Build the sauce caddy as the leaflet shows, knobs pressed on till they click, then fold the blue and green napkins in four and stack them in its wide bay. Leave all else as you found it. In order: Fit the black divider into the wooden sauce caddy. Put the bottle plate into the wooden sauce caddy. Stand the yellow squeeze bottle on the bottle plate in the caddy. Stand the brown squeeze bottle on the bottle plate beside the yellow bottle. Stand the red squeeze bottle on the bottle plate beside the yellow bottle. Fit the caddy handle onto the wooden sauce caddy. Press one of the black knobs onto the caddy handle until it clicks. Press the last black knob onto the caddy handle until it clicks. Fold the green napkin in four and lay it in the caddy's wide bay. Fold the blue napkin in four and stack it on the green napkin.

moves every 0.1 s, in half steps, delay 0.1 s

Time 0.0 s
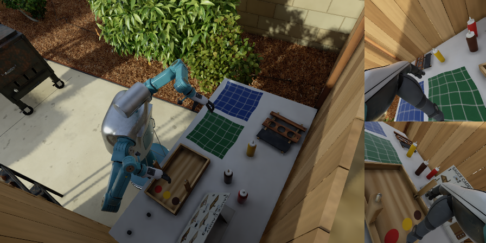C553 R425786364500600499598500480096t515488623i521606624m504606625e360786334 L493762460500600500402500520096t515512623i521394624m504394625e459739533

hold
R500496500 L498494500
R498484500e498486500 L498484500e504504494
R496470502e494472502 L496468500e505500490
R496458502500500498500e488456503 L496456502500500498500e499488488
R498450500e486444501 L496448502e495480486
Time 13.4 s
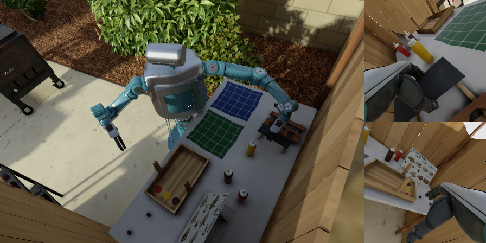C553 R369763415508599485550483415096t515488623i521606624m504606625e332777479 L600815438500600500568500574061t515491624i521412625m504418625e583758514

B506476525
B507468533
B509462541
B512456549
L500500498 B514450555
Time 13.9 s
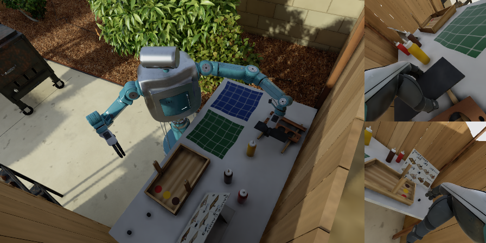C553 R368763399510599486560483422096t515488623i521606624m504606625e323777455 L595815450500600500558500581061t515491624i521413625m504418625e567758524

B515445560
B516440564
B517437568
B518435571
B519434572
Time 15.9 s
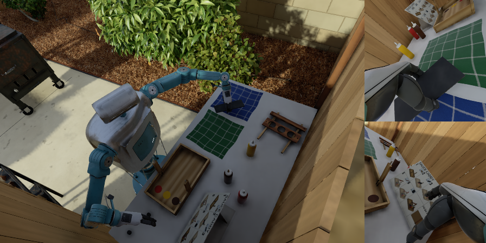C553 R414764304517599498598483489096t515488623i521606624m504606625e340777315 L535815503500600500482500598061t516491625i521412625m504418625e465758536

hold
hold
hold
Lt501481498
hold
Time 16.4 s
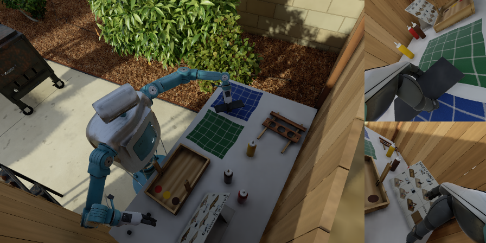C553 R414764305517599498598483489096t515488623i521606624m504606625e340777315 L535815503500600500482500598061t516491625i521412625m504418625e465758536

hold
R507488512502494498500t500501500i500499500 L487490481496504500500
R518478531502486494500t500507502i500496501m500498500 L471480460492508501500
R536478557505476488500t500501501i500499501 L454470439488510501500
R551484578507466484500t500505501i500495501m500493500 L443464420484514503500
R560488592509460481500t500505500i500493500m500490500 L434458409480516503500
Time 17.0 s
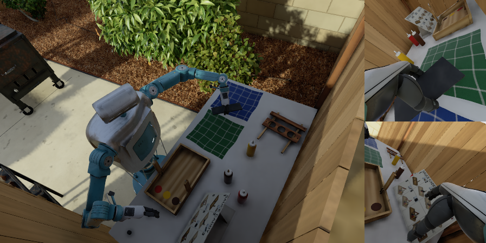C553 R421760316523597504597476505096t515491624i521602625m504603625e344775313 L527809491499600492489508599061t516491625i521412625m504418625e461755540

R564488596511456479500t500508501m500489500 L432456405480516503500
R564486598511456479500t500510500i500493499m500495500e560520502 L430454405480518503500
R564486600511456479500i500491499m500494500e572522507 L430454403478518505500
R566488601511456479500i500490500m500495500e579524511 L432454405478518505500
R568488601511454479500t500504498i500494500m500493500e587526518 L432456405480518503500
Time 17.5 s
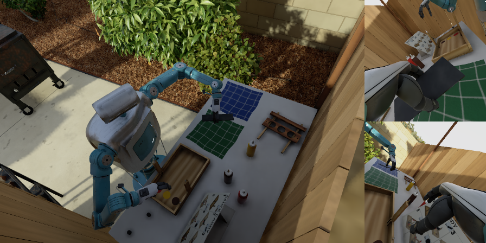C553 R439756342535591524583458538070t515504625i521587625m504591625e360779313 L508797465494597475504525597061t516491625i521412625m504418625e459753543

R568486601511454479500t500509500i500494500m500490500e594526526 L432456403480516503500
R568486601511456479500t500512500i500493500m500488500e598524536 L432454403478516505500e515516483
R568488601511456479500t500512500i500489500m500488500 L432456403478518505500
R568488599512456477500t500510500i500493500m500494500 L432456403478518503500
R566488597511458479500t500510500i500495500m500495500 L432456403480518503500
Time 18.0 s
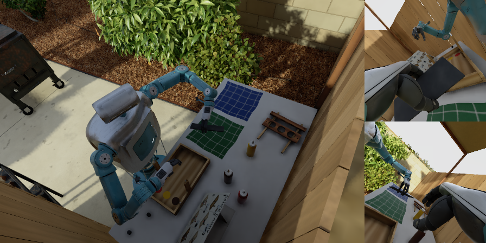C553 R456753370535581547553441561042t515518624i521575625m504575625e385784322 L490786439486590460518542589061t516491625i521413625m504418625e463759537

R560490590509462481500t500508500i500495500m500495500 L432456403480516503500
R547498571507472486500t500503500i500495500m500495500 L432456403480516503500e532536444
R533508548505484492500t500503500i500495500m500495500 L432456403478516503500e532534436
R517508523502494496500t500503499m500499499 L434456407480516503500e533532430
Rt500510498i500494499m500497499 L438460414482516503500t500481498e529530426
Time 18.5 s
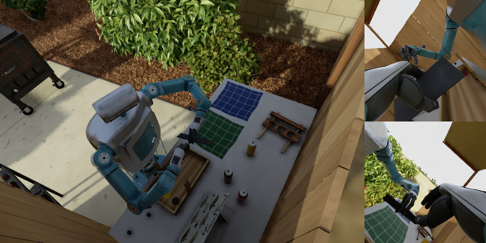C553 R467752386531574559532433567028t516526624i521569625m504569625e400785333 L471774413477582447529558576061t516491625i521413625m504418625e472768521

Rt500501500i500499500m500499500 L450468431484512503500e522524435
Rt500504499i500497499m500498500 L463476449488508501500e515516453
R500500502t500497501i500501501m500501501 L482488475494504502500e508508474
Rt500496501m500500501 L495496492498502500500
hold
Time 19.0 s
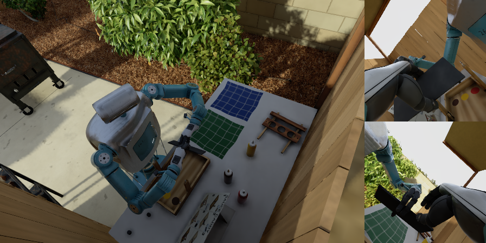C553 R467752386532574559532433567025t515528624i521567626m504568626e400785333 L463769402472577442534564569061t514491625i521413625m504418625e475772510

Rm500499500
hold
R504510506
R511526519496498500500
R518540531
R522548537 Lt503481498
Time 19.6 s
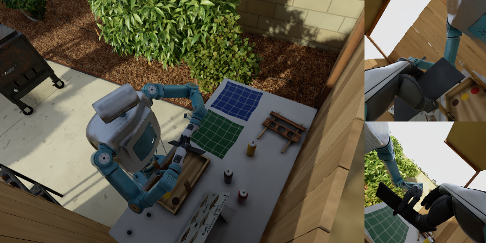C553 R469757390531575558531434568026t515526625i521567626m504567626e400787335 L463769402472577442534564569061t514491625i521413625m504418625e475772511

R520548537
R518544535
R514532525
R507516512
hold
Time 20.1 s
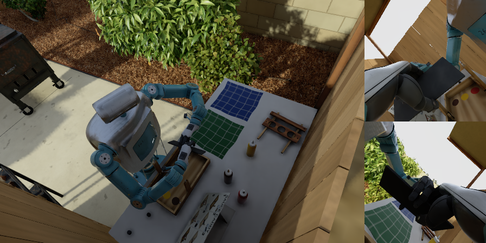C553 R473767397531575558531434568026t515526625i521567626m504567626e400791340 L463769402472577442534564569061t516491625i521412625m504418625e475772511

hold
Rt500504500i500495500m500497500
Rt500506500i500493500m500494500
Rt500506500i500493500
Rt500505500i500493500m500494500
Rt500505500i500493500m500494500
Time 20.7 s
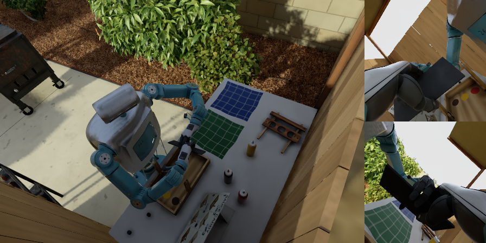C553 R473767397531575558531434568014t515532625i521560626m504562626e399791340 L463769402472577442534564569061t516491625i521412625m504418625e475772511

Rt500505500i500492500m500494500
Rt500505500i500493499m500494500
Rt500502500i500496499m500494500
Rt500507498i500493498m500498499
Rt502520492i499486494m500496496
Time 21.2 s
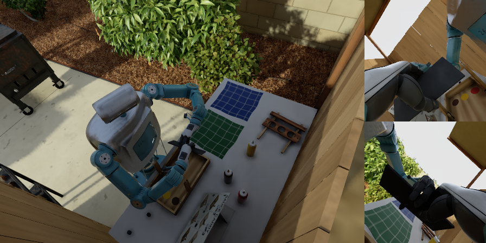C553 R473767397531575558531434568003t516535625i521553626m504553626e399791340 L463769402472577442534564569061t516491625i521413625m504418625e475772511

Rt503530486i498479490m500493495
Rt504532484i497477488m501491495
Ri497476488m501490495
Rt504531485
hold
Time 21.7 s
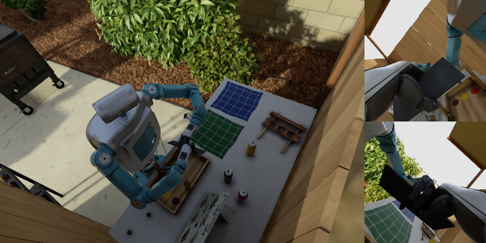C553 R473767397531575558531434568000t515538624i521553626m505554625e399791340 L463769402472577442534564569061t516491625i521412625m504418625e475772511

hold
Lt501491499i500507500
Lt500501500i500501500m500501500
Li500499500m500499500
Lt500501500i500498500m500498500
Lt500501500i500498500m500496500
Lt500502500i500498500m500496500
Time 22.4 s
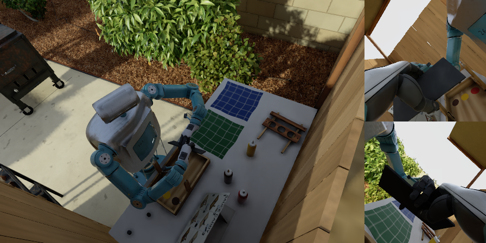C553 R473767397531575558531434568000t515538624i521552626m505554625e399791340 L463769402472577442534564569066t515494624i521410625m504416625e475772511

Lt500508500i500492500m500489500
Lt500512500i500489500m500486500
Lt500509500i500493500
Li500499500
hold
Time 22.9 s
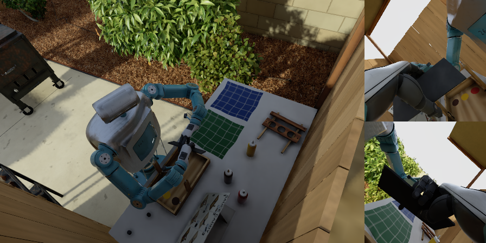C553 R473767397531575558531434568000t515538624i521552626m505554625e399791340 L463769402472577442534564569090t515506625i521401625m504401625e475772511

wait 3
L503490508
L511470523
R488500499496504504500 L521458543
R466500496489510509500 L532456562
R438500492483516517500m500491496 L541468583
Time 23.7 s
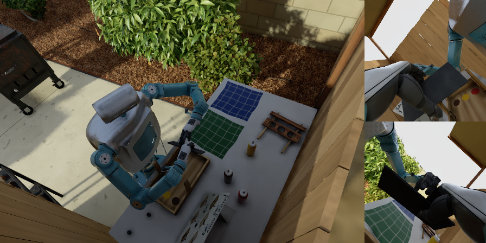C553 R470767397531578554536438570000t515538624i521552626m505554625e398791338 L467761410472577442534564569090t515506625i521401625m504401625e475768516

R413500488474520522500e465488458 L549486601
R401500477468526528500e471474448 L555500614
R402500460464532534500e480456439 L555504616
R425502445466532534500 L550504599
R458502437472526528500 L539502577e475474538
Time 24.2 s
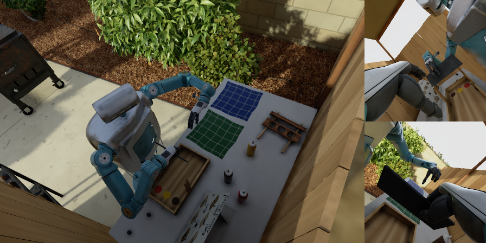C553 R447768387519595523565470570000t515538624i521552626m504554625e391783325 L481760438472577442534564569090t515506625i521401625m504401625e465762534

R484504439478518523500 L525504548e486482523
R496504444483514517500 L511502521
R502518446485512515500
R502544440483514517500 L500500500
R501574448485514515500
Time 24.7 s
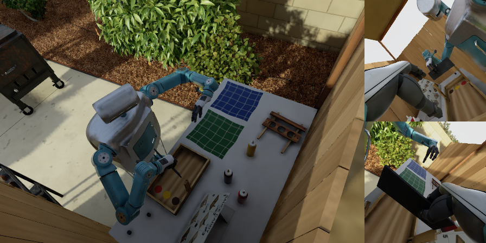C553 R444773371505600505578493562000t515538624i521552626m504554625e387777318 L484760444472577442534564569090t515506625i521401625m504401625e463759537

R502600470491508507500
R501614490496502502500
R500612500
R500596500t505531485
R500574500500500500500
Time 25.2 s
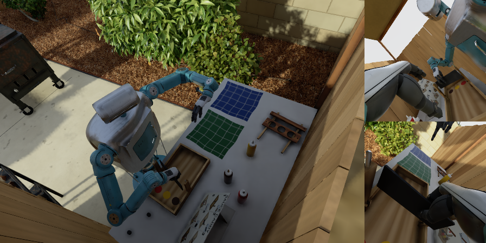C553 R444800367501600501580499559000t515538624i521552626m504554625e371787320 L484760444472577442534564569090t515506625i521401625m504401625e463759537

R498546500
R500520500
hold
hold
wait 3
R500498502
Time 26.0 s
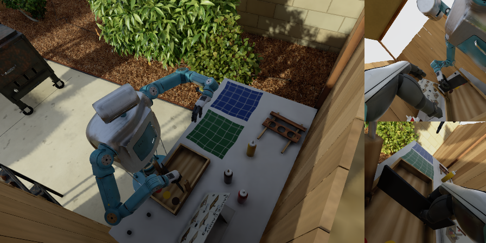C553 R444806367501600501580499559000t515538624i521552626m504554625e368789321 L484760444472577442534564569090t515506625i521401625m504401625e463759537

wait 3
R502500500502498498500
R502500500504496494500
R502500500504492496500
R502500502502486498500
R504500502500484500500
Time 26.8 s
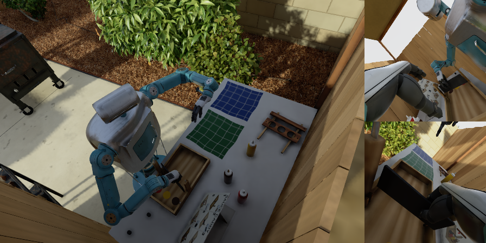C553 R445806367503600503578495563000t515538624i521552626m504554625e368788321 L484760444472577442534564569090t515506625i521401625m504401625e463759537

R504500504500484500500
R504500504500484500500
R504500504500484500500
R504500504500484500500t506531485i497475488
R504502506500484500500
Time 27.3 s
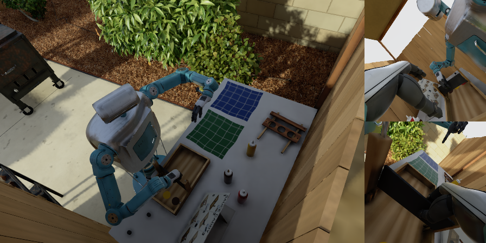C553 R446806368503600504567495574000t515538624i521552626m504554625e371788320 L484760444472577442534564569090t515506625i521401625m504401625e463759537

R504504504500486500500
R504504504500488500500
hold
hold
hold
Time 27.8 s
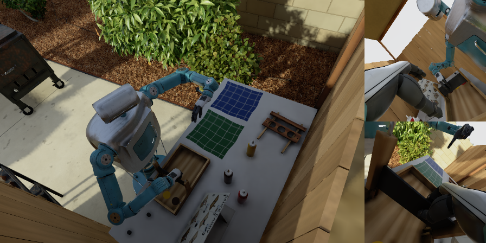C553 R446807369502600504560495580000t516538624i522552626m504554625e373788321 L484760444472577442534564569090t515506625i521401625m504401625e463759537

hold
hold
R498500500
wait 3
R500504500
R500508500
R500510500502502502500
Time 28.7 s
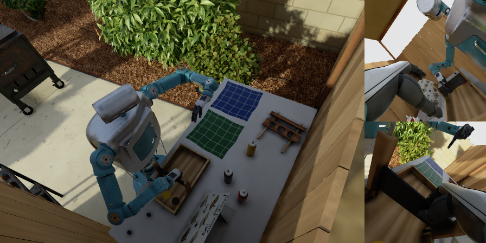C553 R446808369502600504560495580000t516538624i522552626m504554625e372788321 L484760444472577442534564569090t515506625i521401625m504401625e463759537

R500508500
R500506500
R498504498
R496504496
R496504494
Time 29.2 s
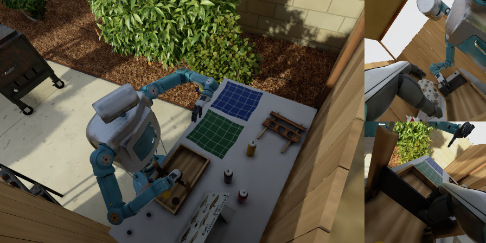C553 R446809369502600505561495579000t516538624i522552626m504554625e372788321 L484760444472577442534564569090t515506625i521401625m504401625e463759537

R496506494
R494506494
R496502496
R496500496
R498502498
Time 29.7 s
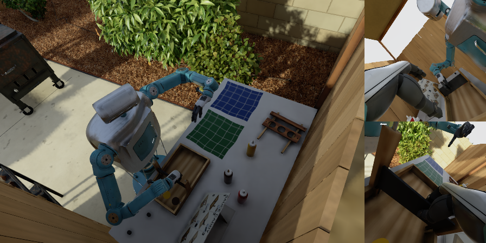C553 R445809368502600505561495579000t516538624i522552626m504554625e370788320 L484760444472577442534564569090t515506625i521401625m504401625e463759537

R500506500498500500500
R502510502
R502512502
R500512502
R500512502e497508510
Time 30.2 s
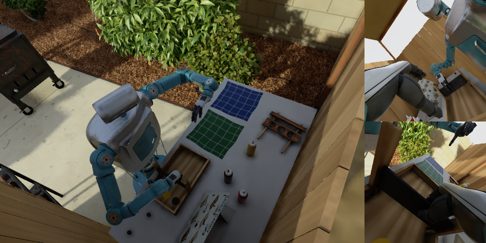C553 R445811368502600504561495579000t516538624i522552626m504554625e370789321 L484760444472577442534564569090t515506625i521401625m504401625e463759537

R500512502
R500510502
R500510502
R500512502
R500512502t506532484i497475487m500491496
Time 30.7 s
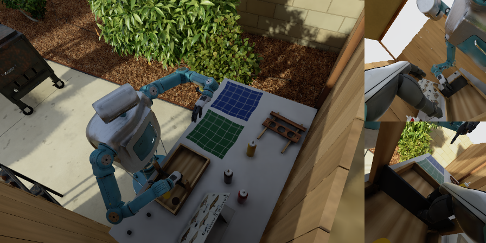C553 R446814369502600504561496579000t516538624i522552626m504554625e369790323 L484760444472577442534564569090t515506625i521401625m504401625e463759537

R500512500
R498512500
R500512500
R500512500
R500512500
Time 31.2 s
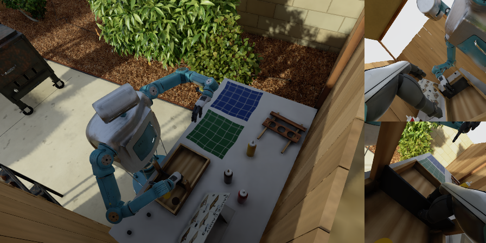C553 R446818369502600504561496579000t515538624i521552626m503554625e368791323 L484760444472577442534564569090t515506625i521401625m504401625e463759537

R500510498
R500510500
R500510500
hold
hold
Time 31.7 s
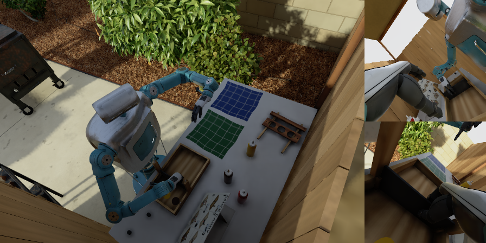C553 R446820369502600504561495579000t515538624i521552626m503554625e367791324 L484760444472577442534564569090t515506625i521401625m504401625e463759537

Rt506530486i498476488m501492496
Rt503515494i499488495m501496498
R500504500t500499500i499500500m500500501
Ri500501500m500501500
Rt500499500i500502500m500502500
Rt500499500i500502500m500502499
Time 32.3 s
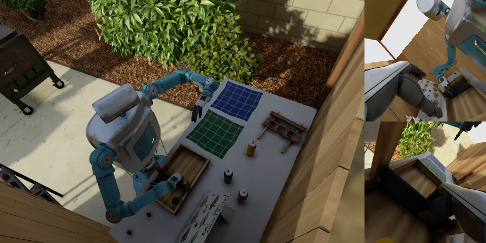C553 R446820369502600504561496579004t515535625i520554626m503555626e368792324 L484760444472577442534564569090t515506625i521401625m504401625e463759537

R500500500t500498500i500503500m500504500
Rt500492500i500513500m500508500
R500496500t500491500i500514500m500510500
R500476500t500495500i500509499
R500450500i501502499
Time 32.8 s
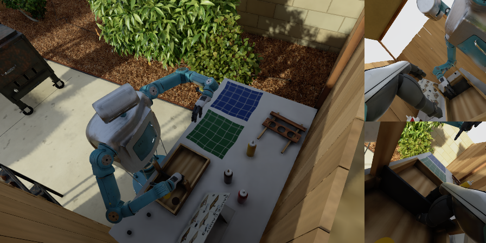C553 R446819369502600504561496579024t515527625i520567626m503565625e368791323 L484760444472577442534564569090t515506625i521401625m504401625e463759537

R500426500m501501500
R500410498
R500402498
R498400496
R497406478500504500500
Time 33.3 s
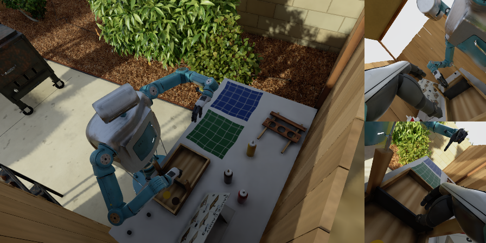C553 R445795368502600504561496579024t515527625i521566625m504566625e377783319 L484760444472577442534564569090t515506625i521401625m504401625e463759537

R495412454500510502500
R491420427500514502500
R490428409500518502500
R488430401500520502500e476458470
R489430399500520502500
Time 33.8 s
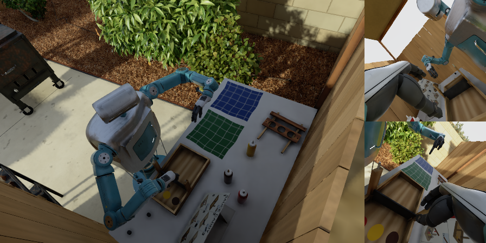C553 R443774349502600504571496570024t515527625i521566625m504566625e375771310 L484760444472577442534564569090t515506625i521401625m504401625e463759537

R489430399498520502500
R489430399498520502500
R488432403498520500500e476438474
R490438411498518500500e477438476
R491450429498514500500
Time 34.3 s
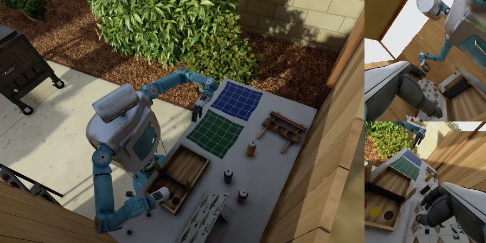C553 R440756323502600503582497557024t515527625i521566625m504566625e370757304 L484760444472577442534564569090t515506625i521401625m504401625e463759537

R493464449498510502500
R498482474e496480496
R501494490500502500500
hold
hold
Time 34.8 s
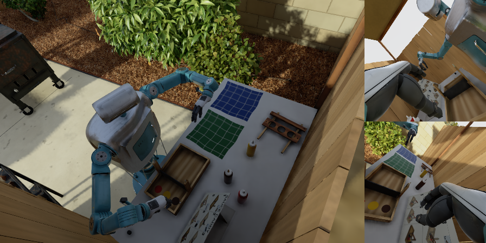C553 R439751316501600503585498553024t515527625i521566625m504566625e369752303 L484760444472577442534564569090t515506625i521401625m504401625e463759537

hold
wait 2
B502503502
B505509506
R502500502 B509515511
B513522515
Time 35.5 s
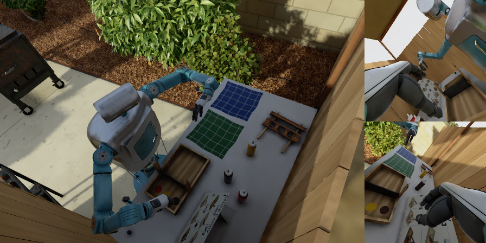C553 R444751320501600503584497554024t515527625i521566625m504566625e375753305 L487760448473577442533564570090t515506625i521401625m504401625e465759541

B516528519
B519533523
B522538527
B525542530
B527547533
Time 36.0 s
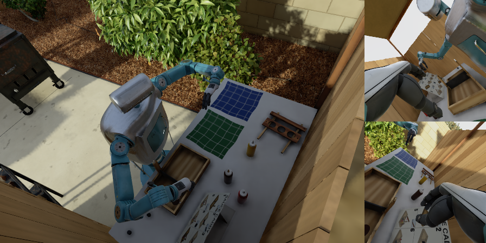C553 R473751340501600503579497562024t515527625i521566625m504566625e405753319 L504760472479577440526564572090t515506625i521401625m504401625e473759562

B529551536
B531554538
B533557540
B534560541
B534561542
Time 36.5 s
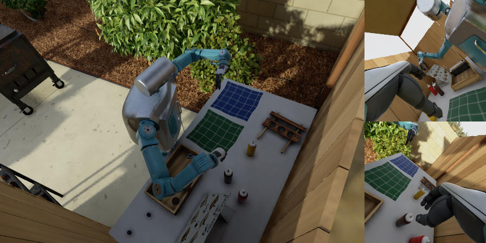C553 R515751377501600503569498573024t515527625i521566625m504566625e451753346 L526760512488577437515564575090t515506625i521401625m504401625e482759597

B534562543
B534562543
B534561543
B534560542
B533558541
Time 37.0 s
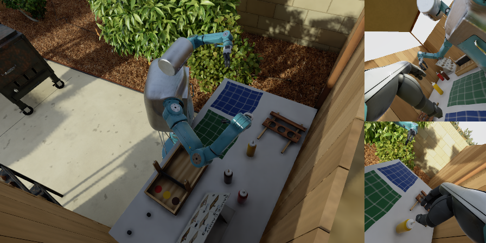C553 R554751425500600503556498583024t515527625i521566625m504566625e496752384 L542760560498577436502564577090t515506625i521401625m504401625e485759636

B532556539
B530553537
B528549534
B526545532
B524541529
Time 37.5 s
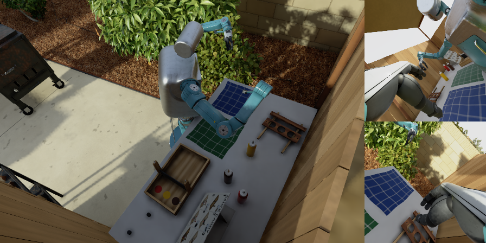C553 R581751471500600503544498590024t515527625i521566625m504566625e529752422 L550760603507577436492564576090t515506625i521401625m504401625e483759670

B521536525
B517530521
B514524517
B511518513
B508512509
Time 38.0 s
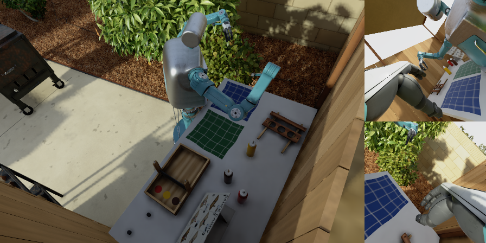C553 R593751497500600503537498593024t515527625i521566625m504566625e544752444 L552760626512577437486564575090t515506625i521401625m504401625e480759688

B504506504
hold
hold
hold
hold
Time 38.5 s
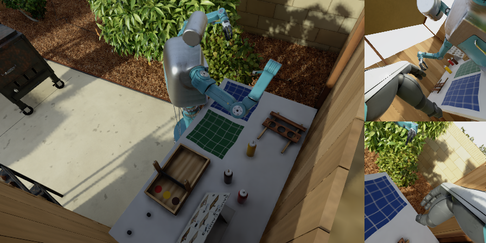C553 R594751499500600503536498593024t515527625i521566625m504566625e546753446 L552760628512577437485564575090t515506625i521401625m504401625e480759690

hold
hold
R500502498
R507516486500504500500t500498500i500502500m500502500
R516532473500506500500
R525552456500510500500t500494500i500506500m500506500
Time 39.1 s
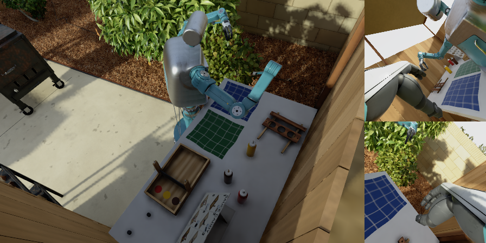C553 R595755497500600503538498592027t515526625i521568625m504568625e544754445 L552760628512577437485564575090t515506625i521401625m504401625e480759690

R534566444498514500500t500498500i500502500m500502500
R538578434498516500500t500494500i500506500m500506500
R541582431498516500500t501498500i500501500m500501500
R541584429498516500500t501493500i500506500m500506500
R539584430498516500500t500498500i500501500m500501500
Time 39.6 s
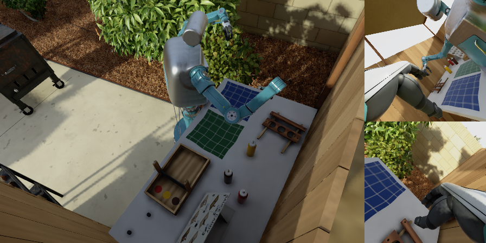C553 R605775480499600502550499587039t515520625i521574625m504574625e535758439 L552760628512577437485564575090t515506625i521401625m504401625e480759690

R539582430498518500500t500494500i500506500m500506500
R541582431498518498500t500499500i500501500m500501500
R541582431498516498500t500494500i500506500m500506500
R541584431498516500500t500499500i500501500m500501500
R536582438498516500500t500493500i500506500m500506500
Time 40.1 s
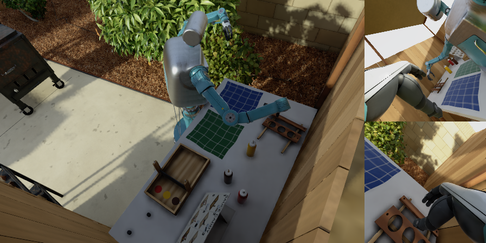C553 R616796461500600501563499578051t515514625i521580625m504580626e534763441 L552760628512577437485564575090t515506625i521401625m504401625e480759690

R531578448496514500500t500498500i500502500m500501500
R520566467t500493500i500507500m500507500
R511552487t500490500i500510500m500511500
R502530496t500486500i500514500m500515500
hold
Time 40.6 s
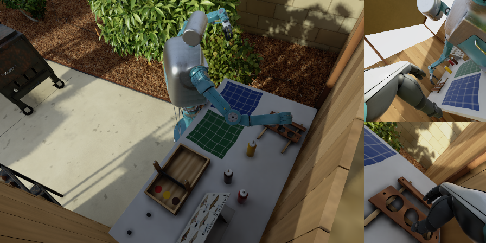C553 R620812453500600500567500574075t515502625i522592626m504592626e537768445 L552760628512577437485564575090t515506625i521401625m504401625e480759690

R500498502500502498500
hold
R500500500500500500500
R502510500
R502524500
